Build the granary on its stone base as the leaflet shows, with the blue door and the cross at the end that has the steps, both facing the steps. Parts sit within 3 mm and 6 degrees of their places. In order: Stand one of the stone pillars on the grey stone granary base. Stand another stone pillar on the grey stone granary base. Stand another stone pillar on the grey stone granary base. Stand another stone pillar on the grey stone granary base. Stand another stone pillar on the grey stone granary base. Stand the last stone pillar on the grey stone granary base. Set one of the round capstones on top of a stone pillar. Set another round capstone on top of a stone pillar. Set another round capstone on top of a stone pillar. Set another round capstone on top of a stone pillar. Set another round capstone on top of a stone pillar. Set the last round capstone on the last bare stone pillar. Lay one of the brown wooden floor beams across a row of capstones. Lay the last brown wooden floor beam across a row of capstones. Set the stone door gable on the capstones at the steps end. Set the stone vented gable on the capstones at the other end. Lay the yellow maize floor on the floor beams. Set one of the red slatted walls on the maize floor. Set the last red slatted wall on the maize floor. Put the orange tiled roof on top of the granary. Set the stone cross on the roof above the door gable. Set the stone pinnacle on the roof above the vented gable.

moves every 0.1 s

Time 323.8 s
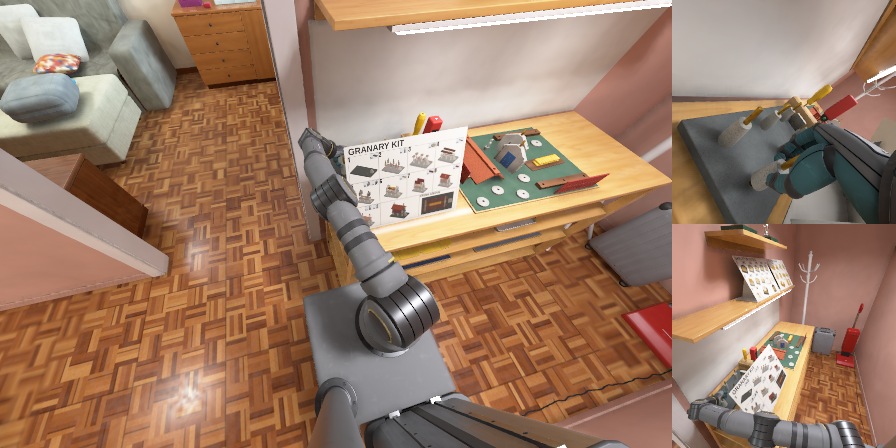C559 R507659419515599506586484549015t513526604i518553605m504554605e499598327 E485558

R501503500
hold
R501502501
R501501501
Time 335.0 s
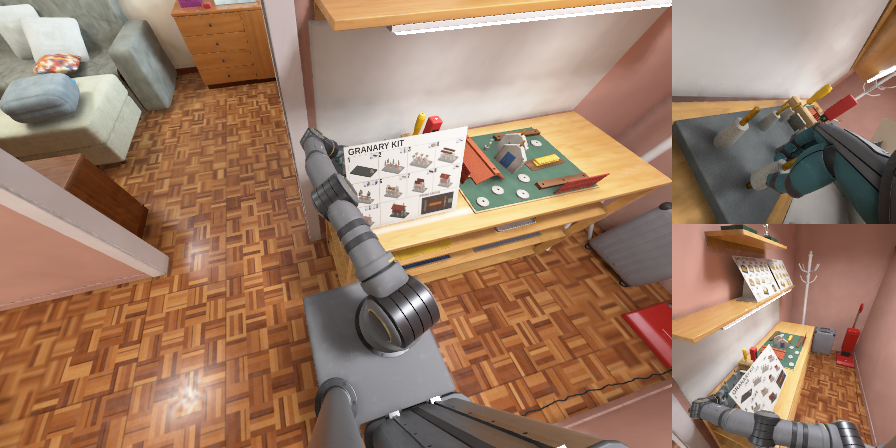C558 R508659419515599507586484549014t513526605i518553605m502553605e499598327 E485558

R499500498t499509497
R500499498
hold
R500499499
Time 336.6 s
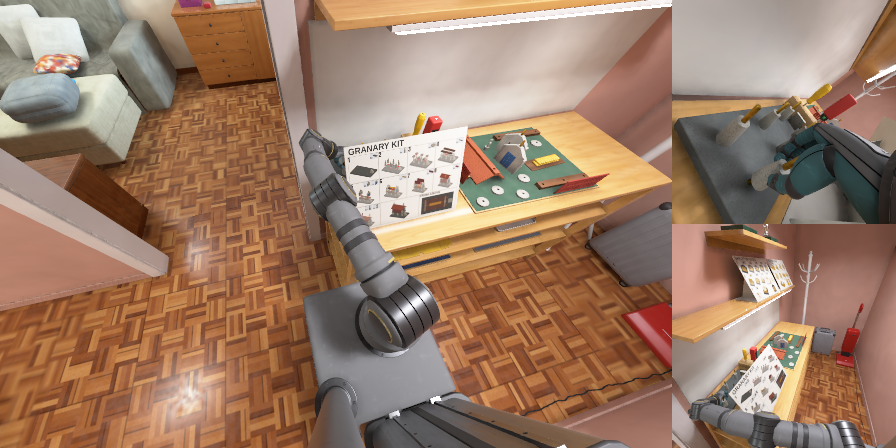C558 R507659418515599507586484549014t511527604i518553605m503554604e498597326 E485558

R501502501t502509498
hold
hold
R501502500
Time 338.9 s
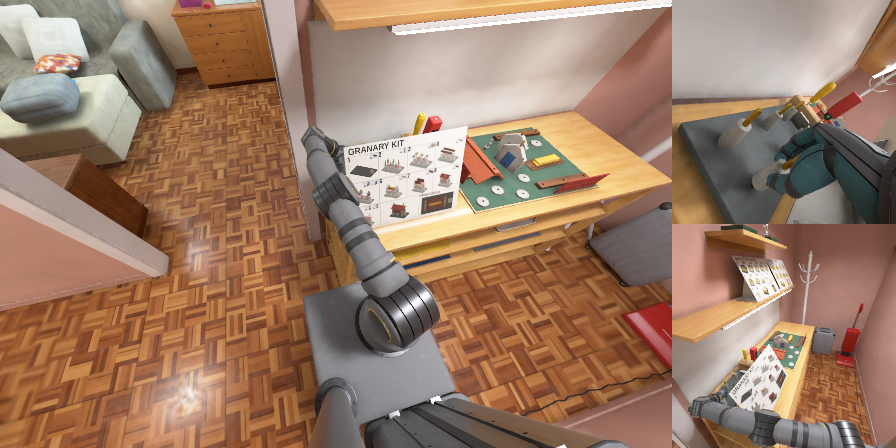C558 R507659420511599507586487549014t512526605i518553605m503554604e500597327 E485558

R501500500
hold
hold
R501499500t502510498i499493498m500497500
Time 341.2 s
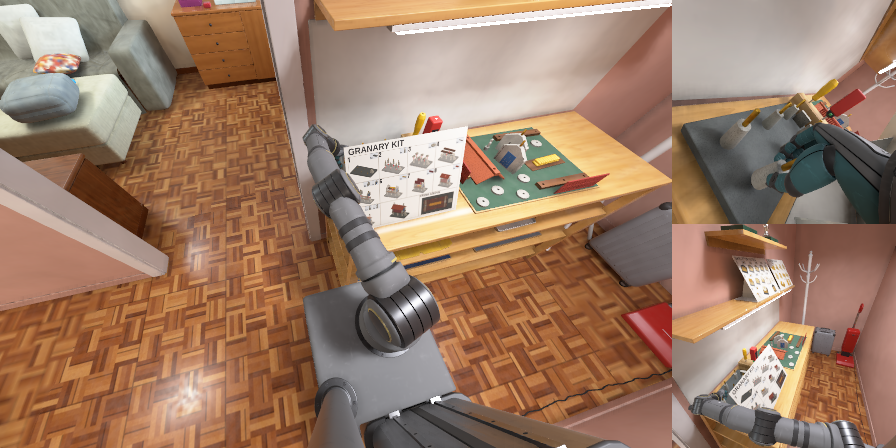C559 R507658419506600506587491549014t513526605i517553605m503554605e500594327 E485558

R501503500
R501503500
R501504500
R501505500
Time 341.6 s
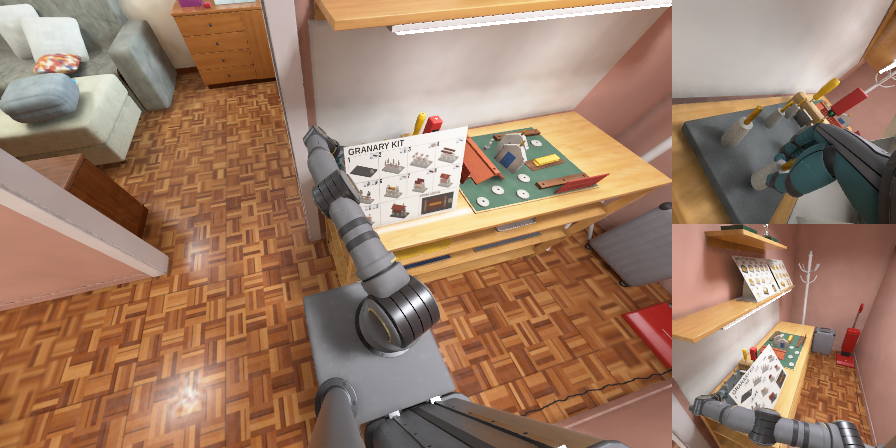C559 R507660419506600506587491549015t513526605i517553605m503554605e500595327 E485558

R501506500
R500506500
R500506500
hold
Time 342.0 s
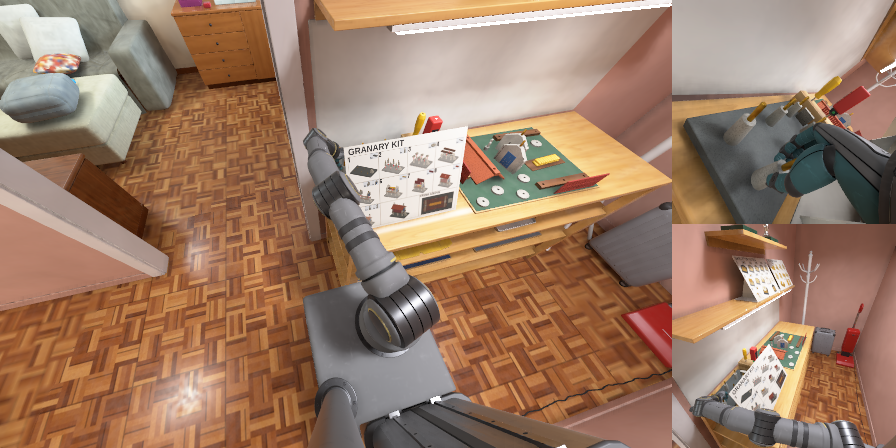C559 R507662419506600506587491549014t513526605i517553605m503554605e500596327 E485558

R501503500
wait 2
Rt500505499i500497499m500498500
Rt500501500i500499500m500500501
Rt500499500i500501500m500501500
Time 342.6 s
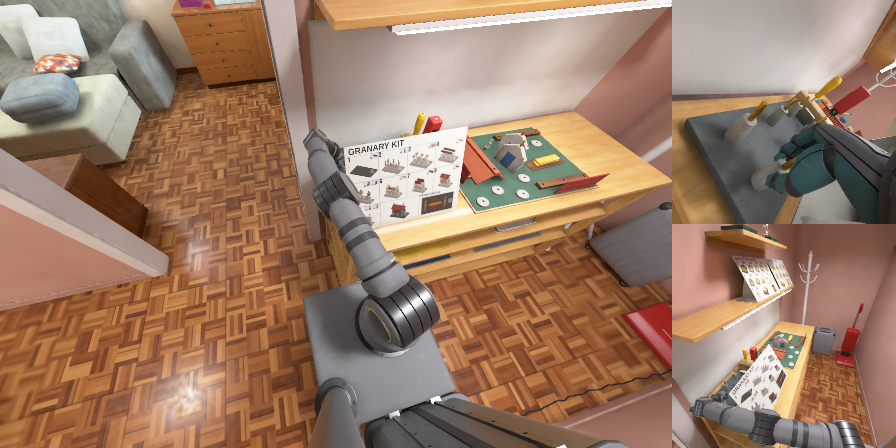C559 R507662419506600507587491549015t513526605i518554605m503554606e500597327 E485558

Rt500498500i500502500m500502500
Rt500498500i500502500m500503500
Rt500497500i500503500m500503500
Rt500491500i500508500m500508500
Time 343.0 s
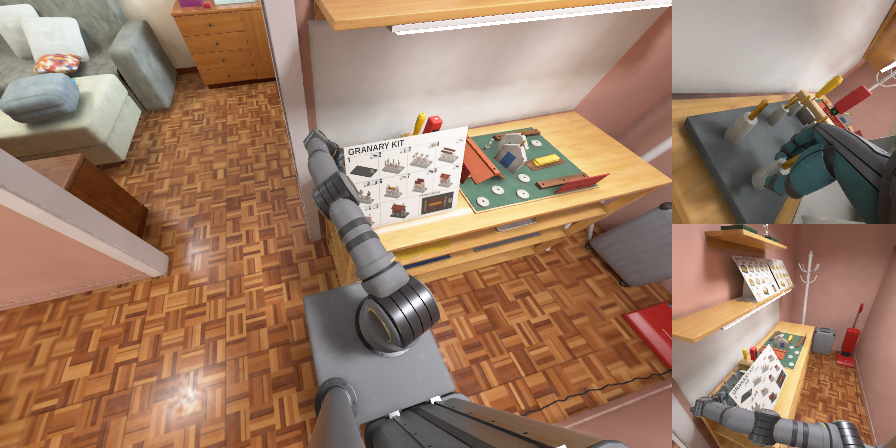C559 R507663419506600506587491549021t513523605i518556605m503557606e500597327 E485558

Rt500487499i500513500m500513499
Rt500483499i500517500m501516500
Rt500486499i500513500m501513500
Ri500507500
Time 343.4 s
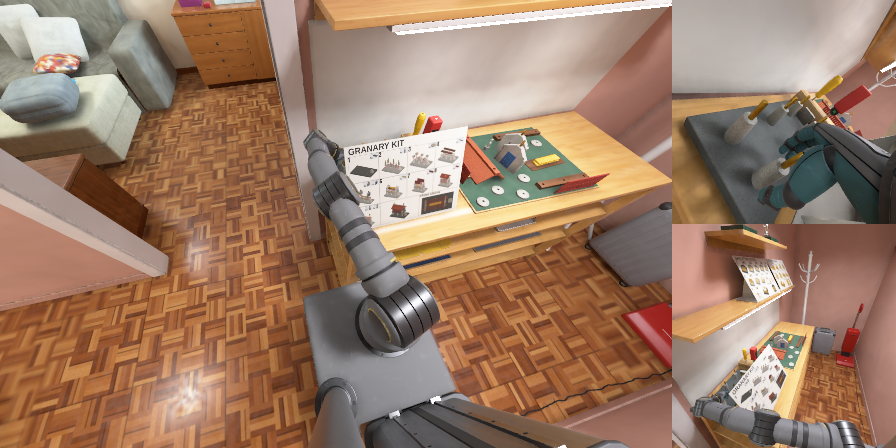C559 R507663419506600506587491549052t512508605i518573606m503572606e500597327 E485558

hold
hold
hold
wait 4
R501493500
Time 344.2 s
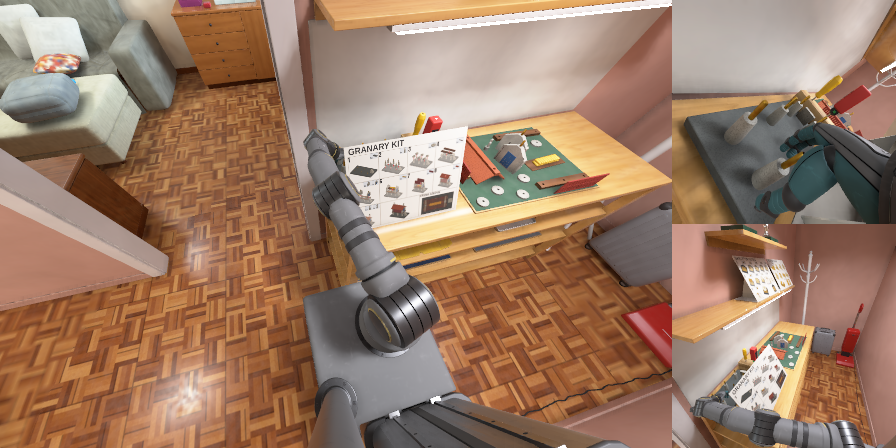C559 R507662419506600506587491549059t512503604i518575606m504575605e500597327 E485558

R501482500
R501467500
R500453500
R500441500500499500500
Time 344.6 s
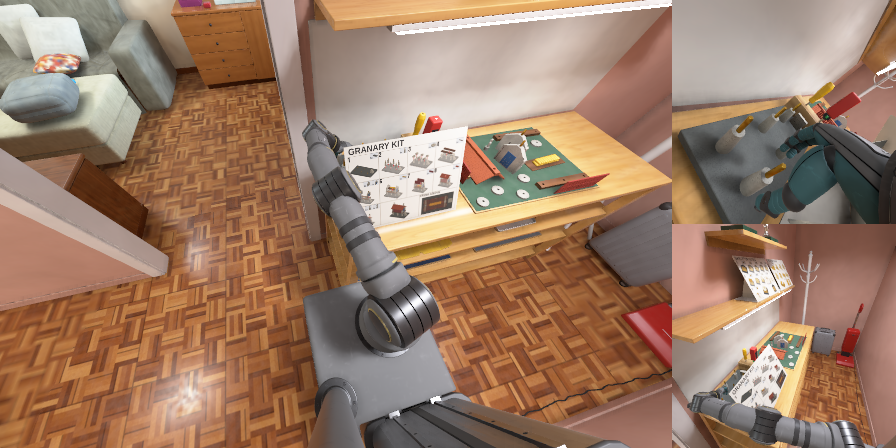C559 R507654419506600506587491549059t512503604i518575606m504575605e500592326 E485558

R500433500500498501500
R501429498500497501500
R503427495499496501500
R505428489499496500500
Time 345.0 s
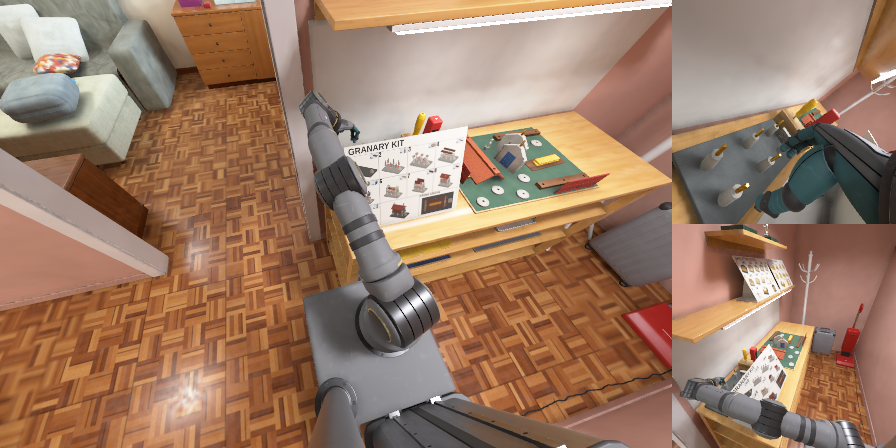C559 R507633419505600507585492552059t512503604i518575606m504575605e502583323 E485558

R507430481499495500500
R509434471499495500500
R512440461499495500500
R517448454499495500500
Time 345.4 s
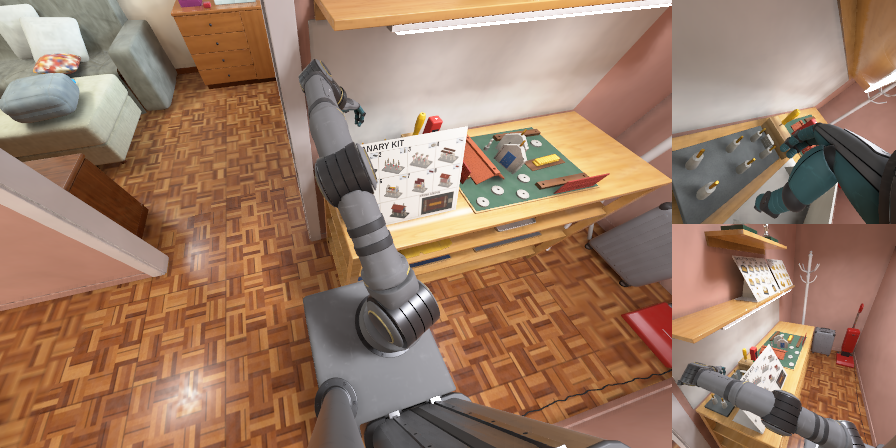C559 R510609409505600506582493557059t512503604i518575606m504575605e504568314 E485558

R523456448499495501500
R533467448499494501500
R545478452498494501500
R556490461498494500500
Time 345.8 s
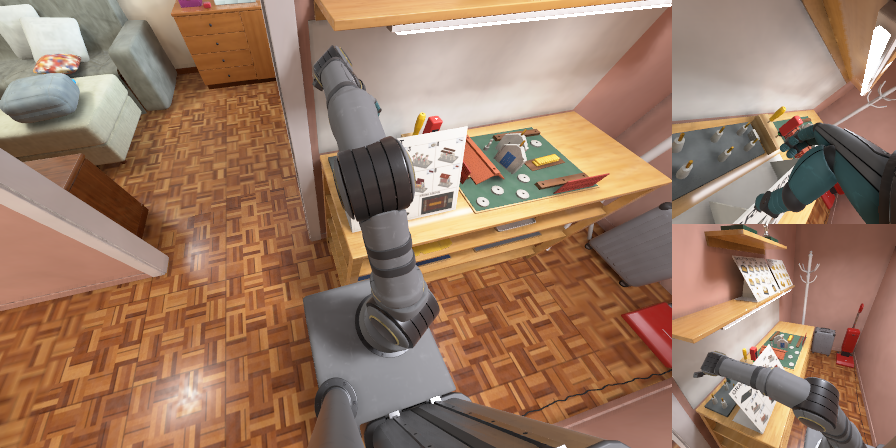C558 R518599396503600506579493561059t512503604i518575606m504575605e511552297 E485558

R564500470498494500500
R568508479498494500500
R570513485498494501500
R570517489499493501500
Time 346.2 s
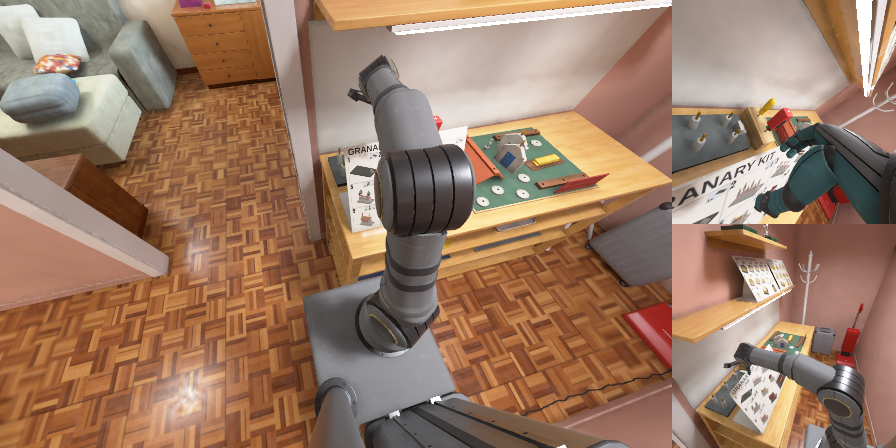C558 R541601387503600504574495567059t512503604i518575606m504575605e522546288 E485558

R571518491499493501500
R571518491499493500500
R572517491499494500500
R571517491499494500500
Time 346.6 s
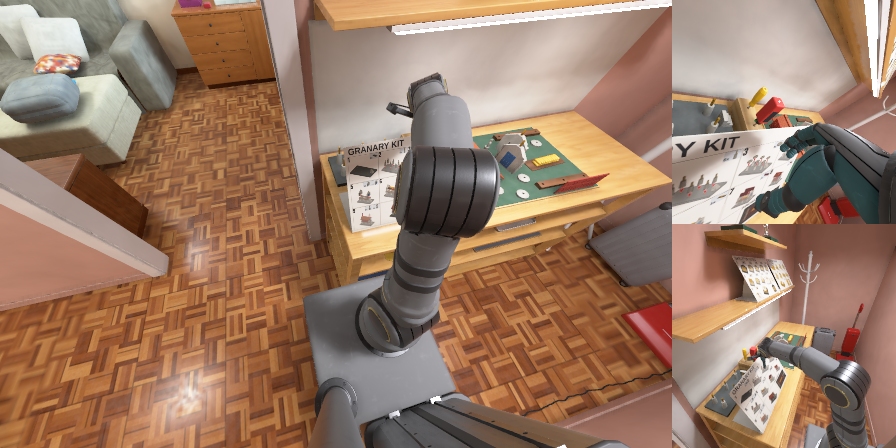C558 R564607384502600503568497573059t512503604i518575606m504575605e527545287 E485558

R571518491499494500500
R571519492500493500500
R571522494500493500500
R570525495499493500500
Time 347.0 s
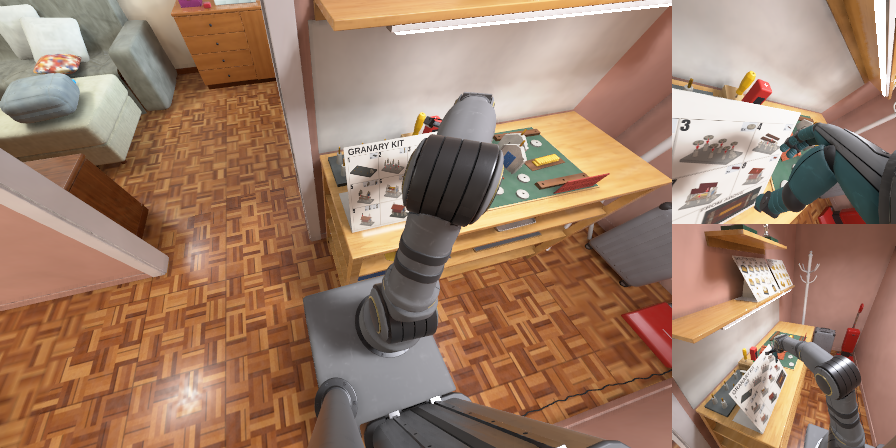C558 R586613382501600502563498578059t512503604i518575606m504575605e531547292 E485558

R568529497499494500500
R565534498499494500500
R563538500500494500500
R561541502500494500500
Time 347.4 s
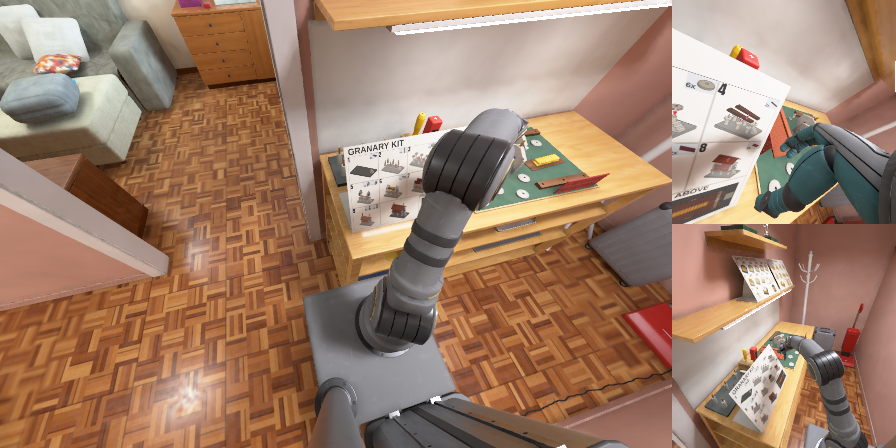C558 R607624381500600501558499582059t512503604i518575606m504575605e541552302 E485558

R559544503500494500500
R557546504500494500500
R555548505500494499500
R554549506500495499500
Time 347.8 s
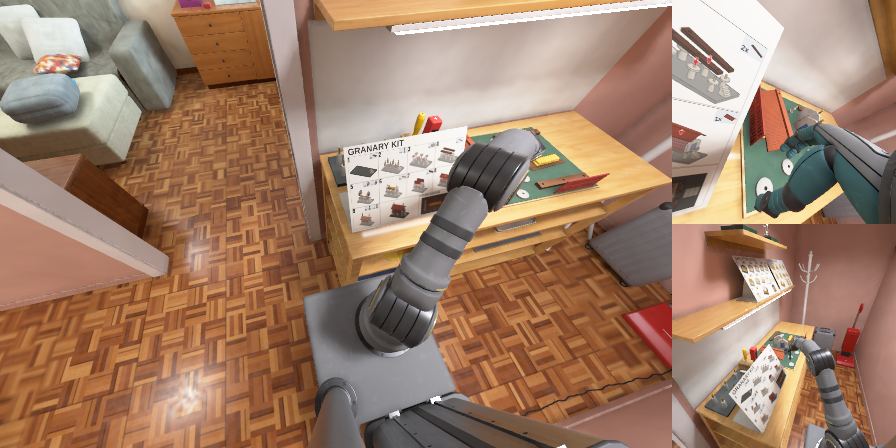C558 R623636382500600500553500585059t512503604i518575606m504575605e556563309 E485558

R552551506500495500500
R547552506500496500500
R540551505500496500500
R529547504
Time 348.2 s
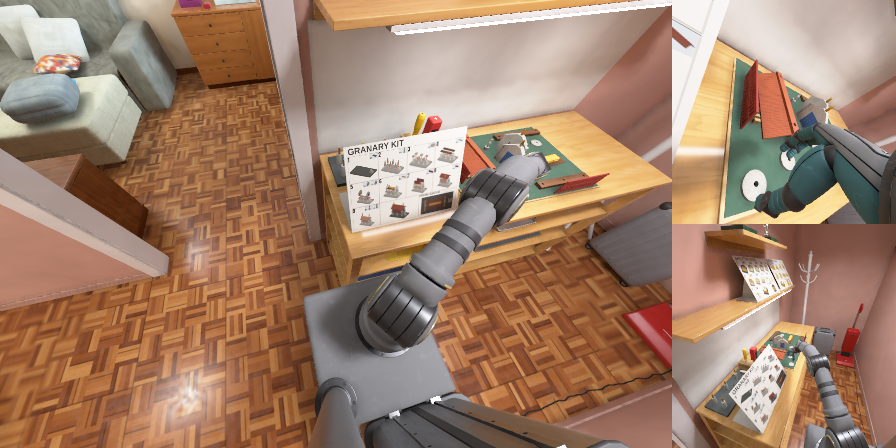C559 R638652384500600500549500587059t512503604i518575606m504575605e570580313 E485558

R518541503500497499500
R509532502
R504522501
R501513501
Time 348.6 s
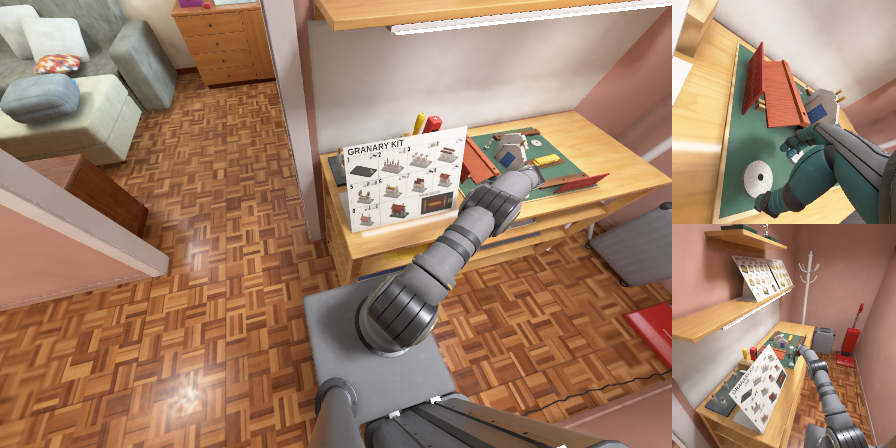C559 R643664384500600500547500588059t512503604i518575606m504575605e575591314 E485558

R500507501
hold
R499502500
R499501500
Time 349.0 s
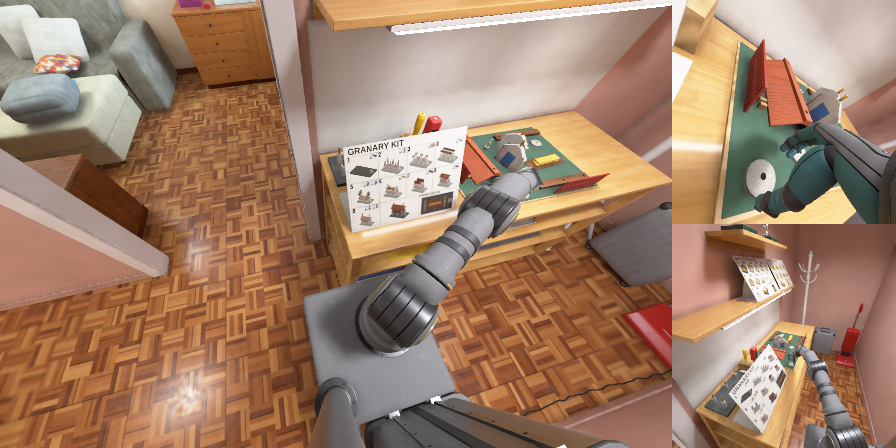C559 R644666384500600500547500588059t512503604i518575606m504575605e576593314 E485558

hold
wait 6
R498507500
R497515499
R497520499
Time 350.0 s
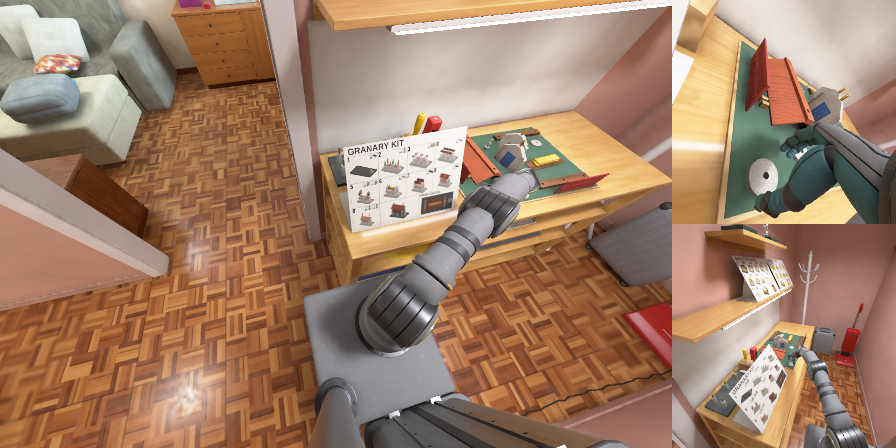C558 R643668384500600500547500588059t512503604i518575606m504575605e576593314 E485558

R498519499
R499513500
hold
hold
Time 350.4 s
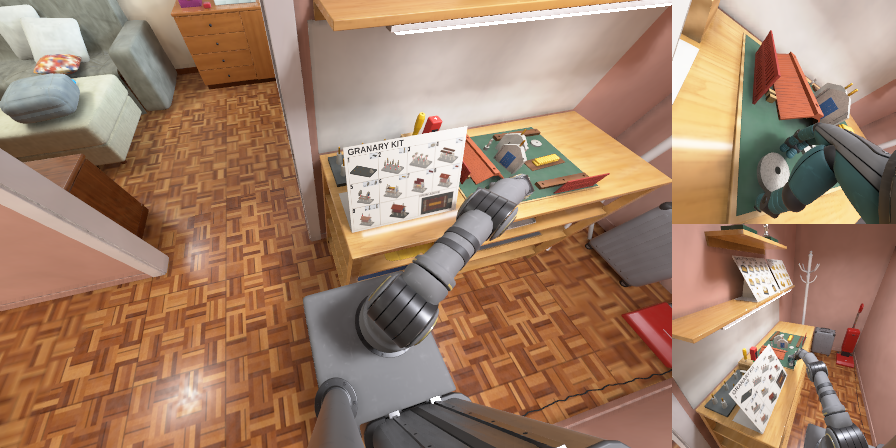C559 R643673384500600500547500588059t512503604i518575606m504575605e577596314 E485558

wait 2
Rt500504500i500498500m500497500
Rt500507500i500496500m500495500
Ri500496500
Rt500506500i500496500m500495500
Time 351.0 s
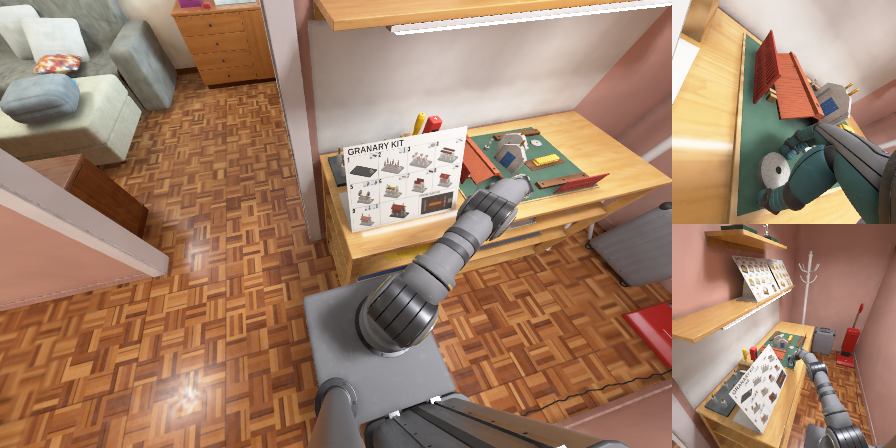C559 R643673384500600500547500588051t513508604i518572605m504571605e577596314 E485558

Rt500505500i500496500m500495500
Rt500504500i500495500m500495500
Rt500504500i500495500m500495500
Rt500500501i500495500m500497500
Rt500501500i500499500m500499500
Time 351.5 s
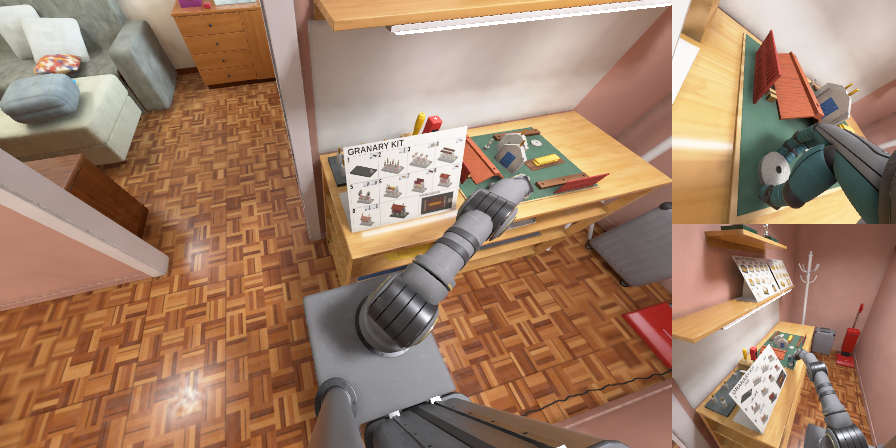C559 R643673384500600500547500588042t513512604i518567606m504566606e577596314 E485558

Rt501507499i500497499m500499499
Rt501513498i500495499m500497499
Rt501513498i500493499
R500498500t500513498i500491499m500495499
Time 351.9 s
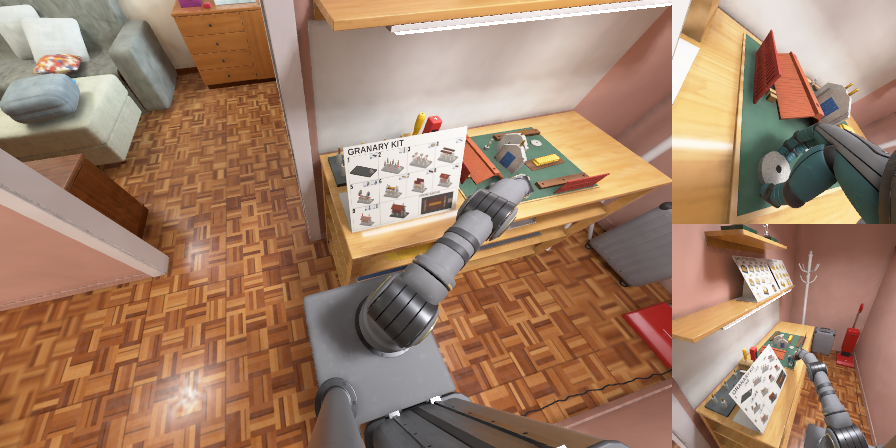C559 R643673384500600500547500588040t513514604i518566605m504566605e577596314 E485558

R500488500
R499476500
R493460501500497500500t501512498i499492499m500495499
R486448501500494500500
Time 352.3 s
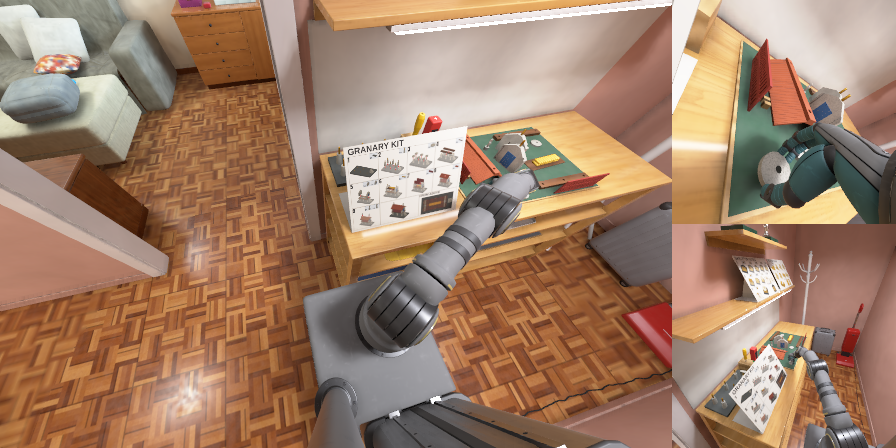C559 R642665384501600500546500589039t512514604i518566605m503565605e576592314 E485558

R474442502500491500500
R463441502500489500500
R453444502500487501500
R446448503499486501500
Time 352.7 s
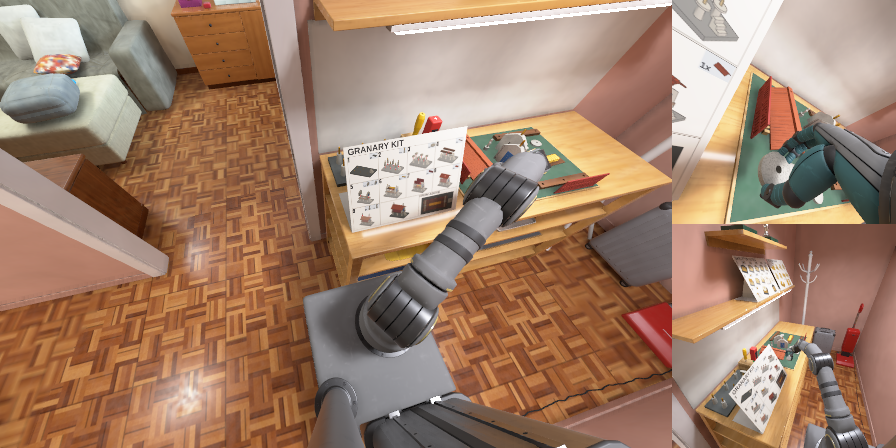C559 R633649384501600500537499593039t513514604i518566605m503565605e570576310 E485558

R441452503499485501500
R439455503499484500500
R437456503500483500500
R438457503500482501500
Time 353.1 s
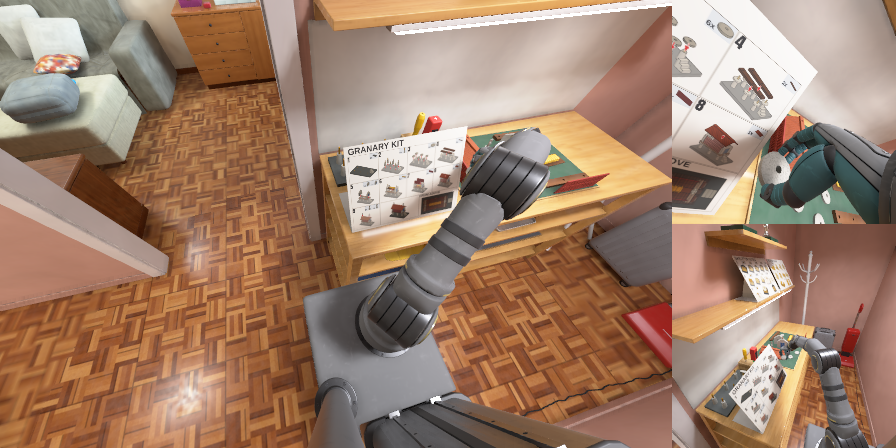C559 R615634385501600500521500598039t513514604i518566605m503565605e561563305 E485558

R438457504500482501500
R438457503499481501500
R438457503499481500500
R437457503499481500500
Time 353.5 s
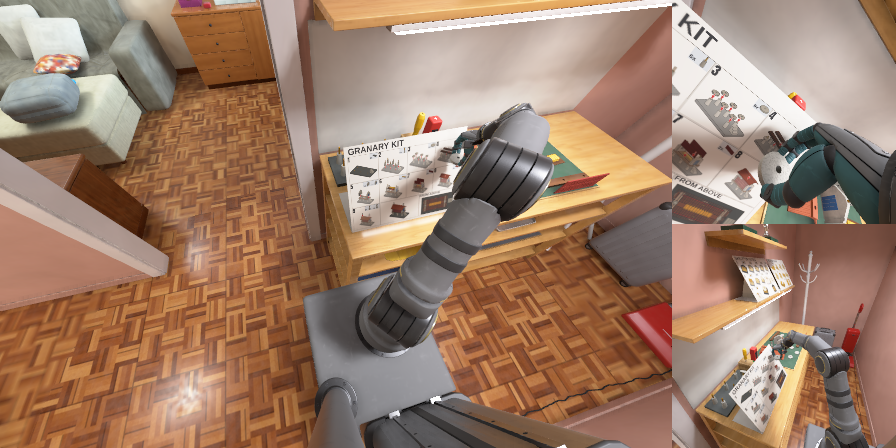C558 R593619386501600500498500600039t513514604i518566605m503565605e552554299 E485558

R436459504499481501500
R435462504499481501500
R433467504500480501500
R431471504500480500500
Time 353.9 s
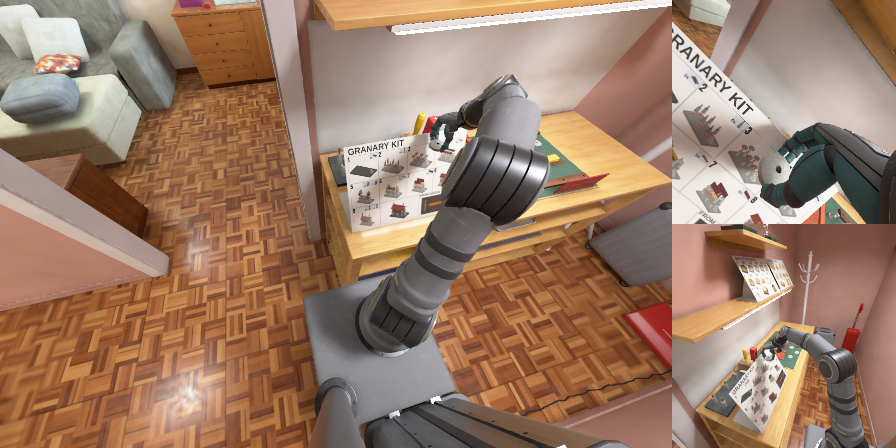C558 R572607387500600500477500597039t513514604i518566605m503565605e545550295 E485558

R429477504500481500500
R427482504500482500500
R427487504499482501500
R426491504500482501500
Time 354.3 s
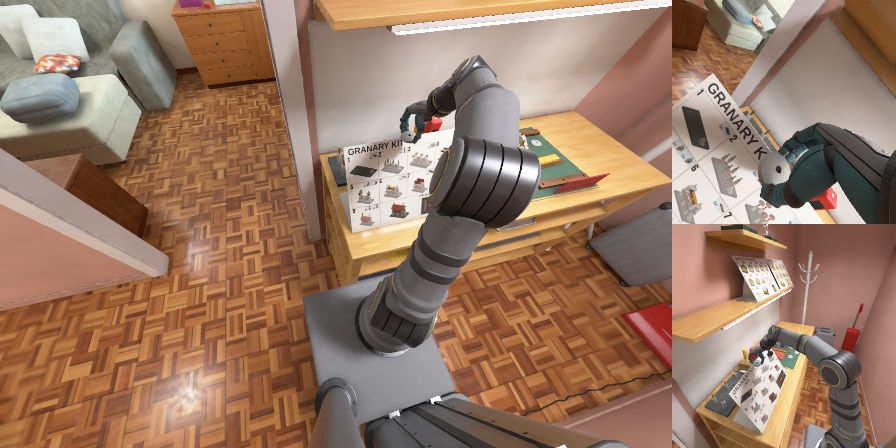C558 R549602389501600500458500591039t513514604i518566605m503565605e540547292 E485558

R426493504500483501500
R426494503500483500500
R426495503500484500500
R426495504500485500500
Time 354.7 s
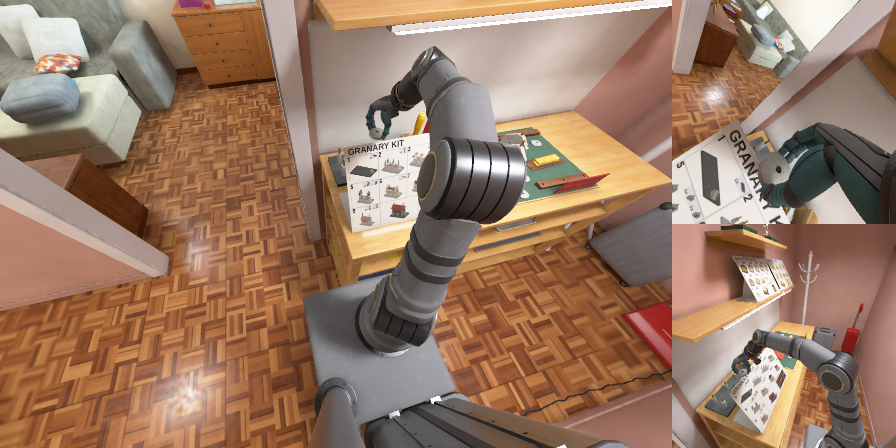C558 R526600389501600500442500581039t513514604i518566605m503565605e536547292 E485558

R427495504500486501500
R428495504500488501500
R435495503500490501500
R445496503500492500500
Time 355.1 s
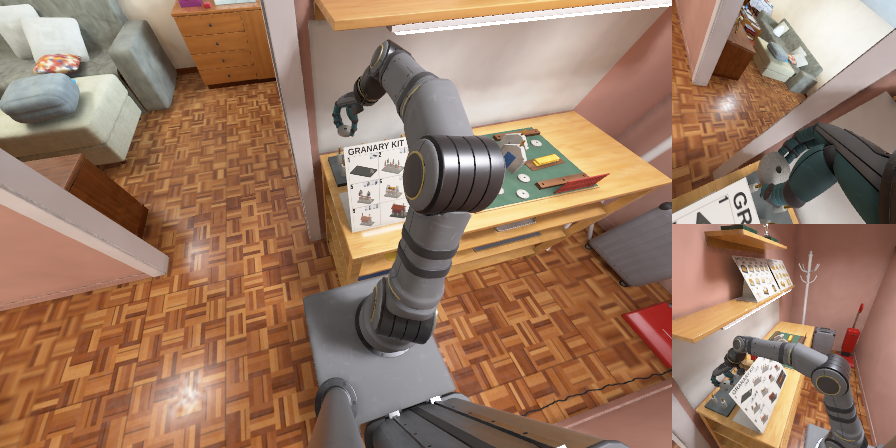C558 R504598391500600500432500573039t513514604i518566605m503565605e532548295 E485558

R464497502500494500500
R481498501
R493499500
hold
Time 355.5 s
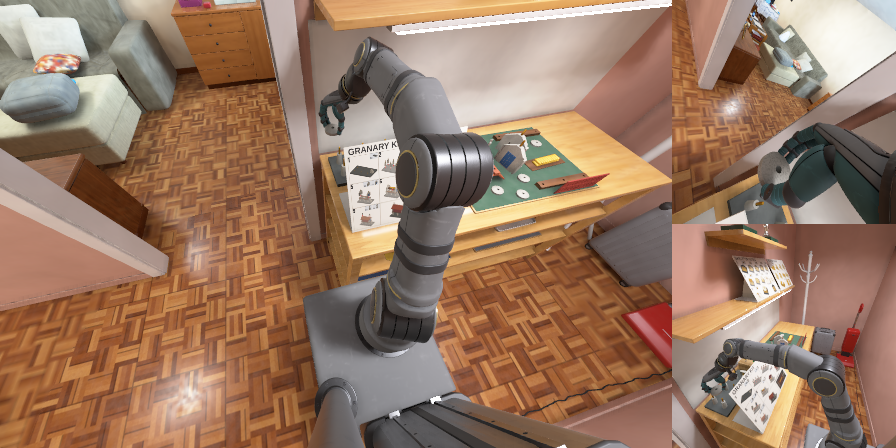C559 R497598391500600500429501570039t513514604i518566605m503565605e531549298 E485558

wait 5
R502500501
Rt500513498
hold
hold
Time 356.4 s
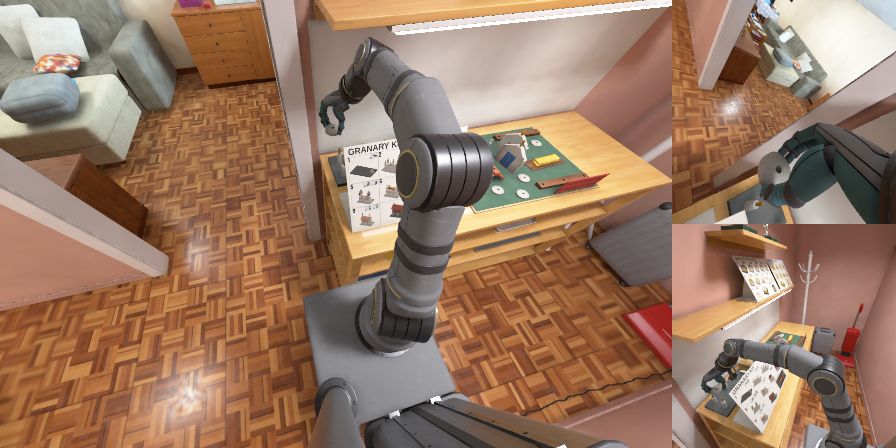C559 R497598391500600500429500570039t512514604i518566605m503565605e531549298 E485558

hold
hold
B500502495
B499506487
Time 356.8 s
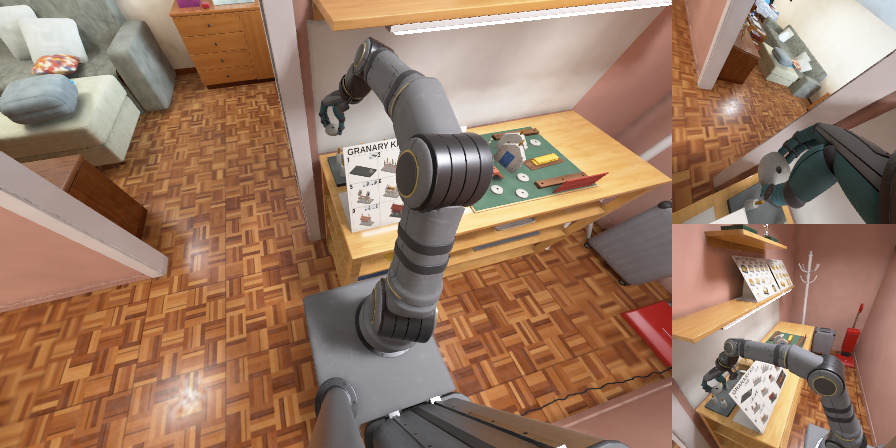C559 R497598391500600500429500570039t512514604i518566605m503565605e531549298 E485558

B499511478
B499515469
B499519460
B499523452
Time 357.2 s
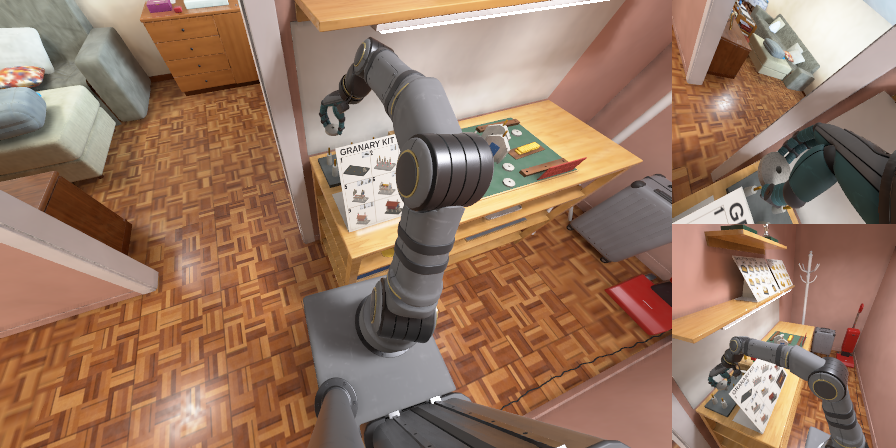C559 R497598391500600500429500570039t512514604i518566605m503565605e531549298 E485558

B499527444
B498530437
B498533431
B499536426
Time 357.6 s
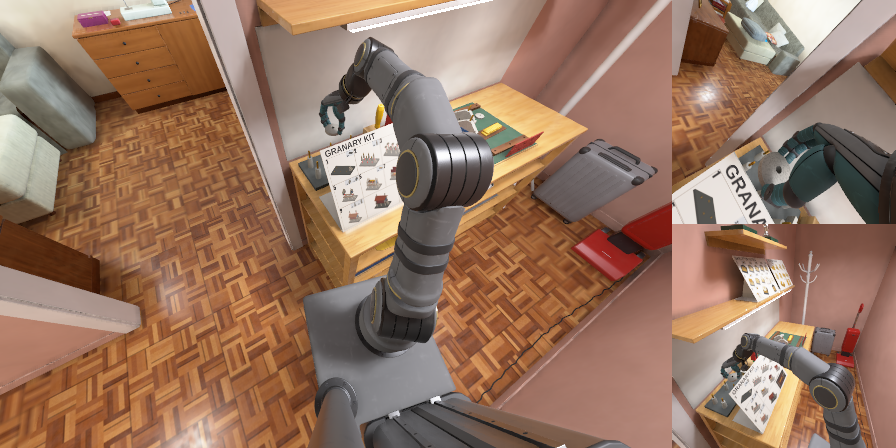C558 R497598391500600500429500570039t512514604i518566605m503565605e531549298 E485558

B499538421
B499539418
B499540416
B499541415
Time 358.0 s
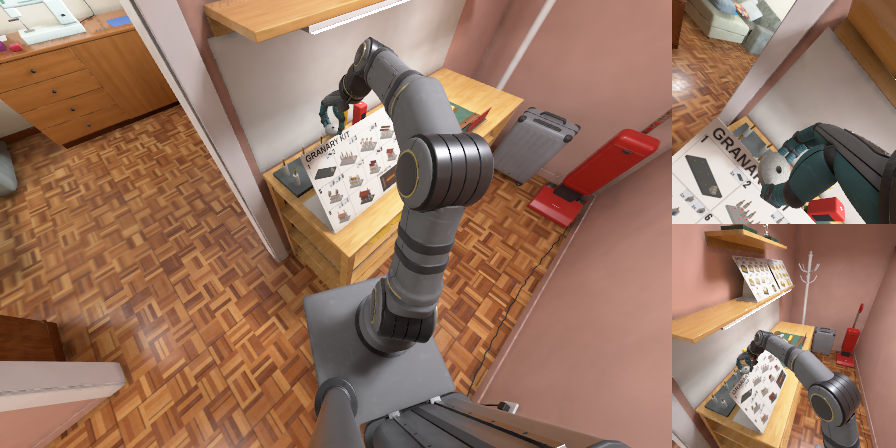C558 R497598391500600500429500570039t512514604i518566605m503565605e531549298 E485558

B499541415
B499540416
B499539418
B499538421
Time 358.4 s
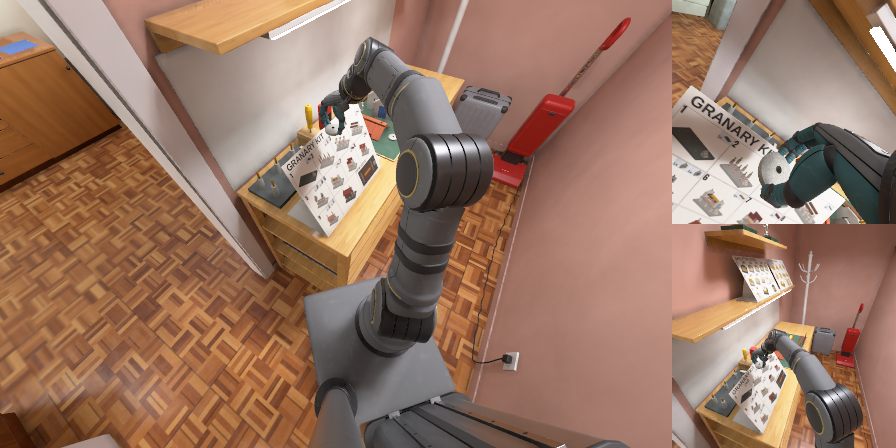C558 R497598391500600500429500570039t512514604i518566605m503565605e532549298 E485558

B499536425
B499533431
B499530437
B499527444
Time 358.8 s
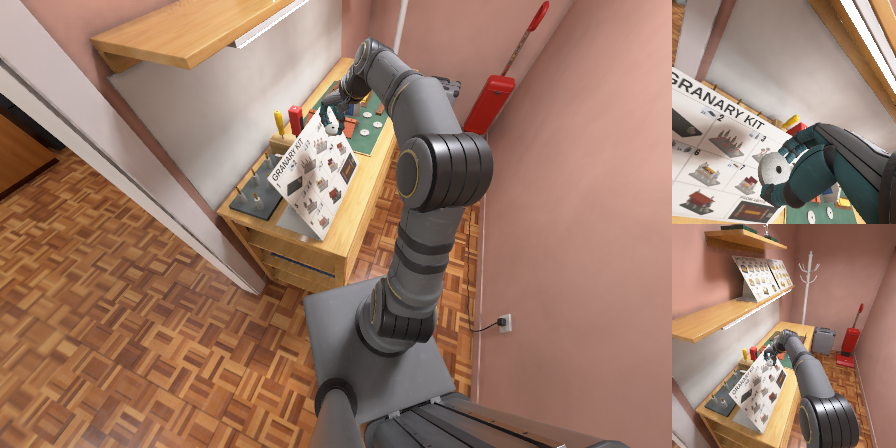C558 R497598391500600500429500570039t512514604i518566605m503565605e531549298 E485558

B499524451
B499520459
B499515468
B499510478
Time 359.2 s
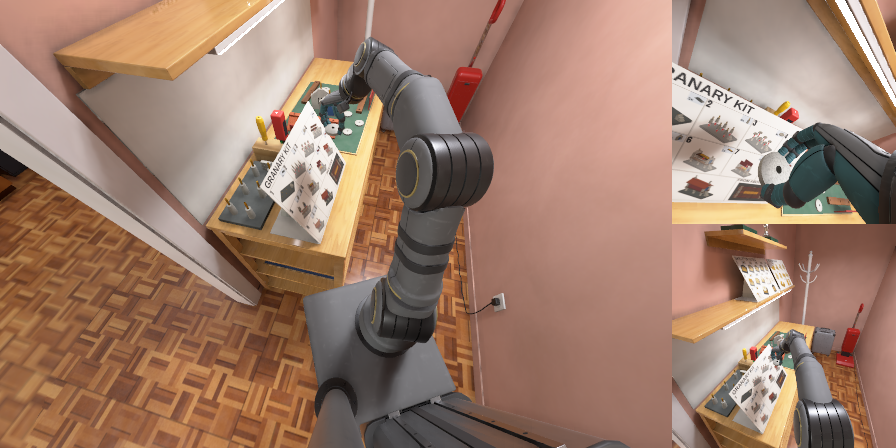C558 R497598391500600500429500570039t512514604i518566605m503565605e531549298 E485558

B499506487
B500504493
B501510488
B502523475
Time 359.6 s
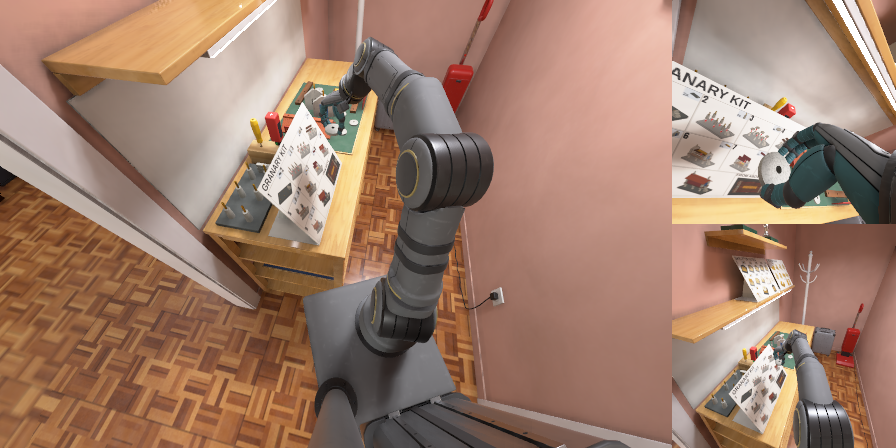C559 R497598391500600500429500570039t512514604i518566605m503565605e530549298 E485558

B504537459
B506548447
B508556437
B509562430
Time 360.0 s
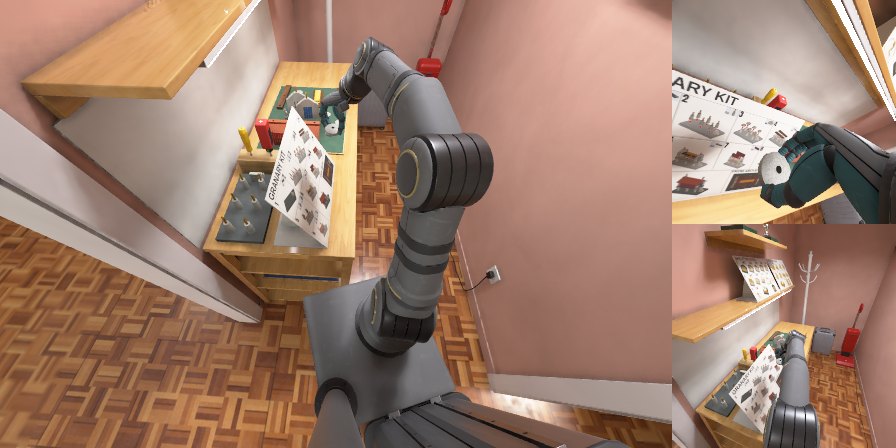C558 R497598391500600500429500570039t512514604i518566605m503565605e533549298 E485558

B509564427
B509563429
B508558435
B507550443
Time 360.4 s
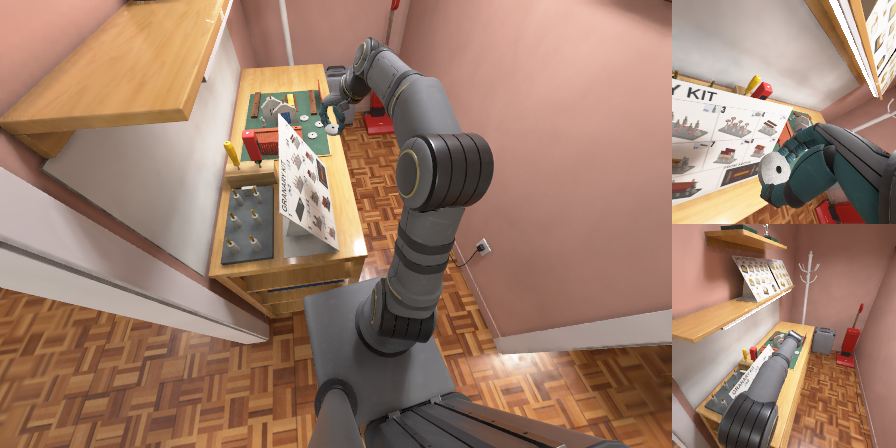C558 R497598391500600500429500570039t512514604i518566605m503565605e533549298 E485558

B505540455
B503527469
B501513485
hold
